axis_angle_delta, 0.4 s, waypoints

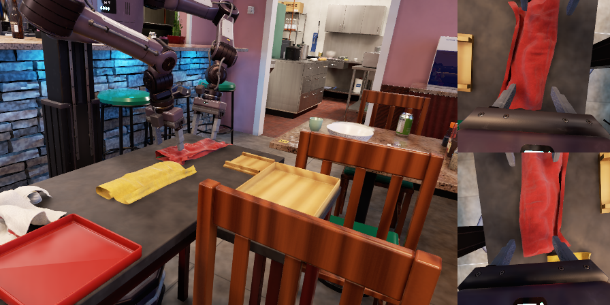R 337 22 50, 0 26 -97, 100 1 0, 77. L 349 191 49, 0 -26 -97, -100 0 0, 73. Base. Camera 987 -743 379, -47 82 -33, 85 52 8

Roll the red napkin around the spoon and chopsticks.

right position: 0.0 0.1 -1.5
left position: 0.0 0.0 -1.4; rotation: -0.54 -0.83 -0.17 0.1
base: 0.0 0.0 0.0
